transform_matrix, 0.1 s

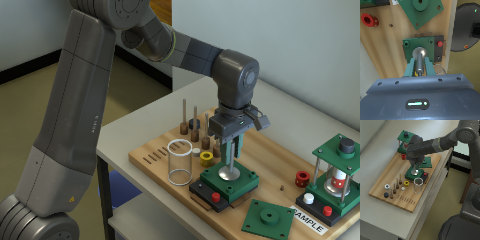R 549 -7 126, 0 0 -100, -100 0 0, 24. Base. Camera -182 -663 946, 53 60 -59, 75 -66 0
matrix: -0.003 -1.000 -0.004 0.549 -1.000 0.003 0.002 -0.007 -0.002 0.004 -1.000 0.126; gripper: 0.024
base: 0.000 0.000 0.000

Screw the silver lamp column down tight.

matrix: 0.482 -0.876 -0.006 0.548 -0.876 -0.482 0.000 -0.007 -0.003 0.005 -1.000 0.125
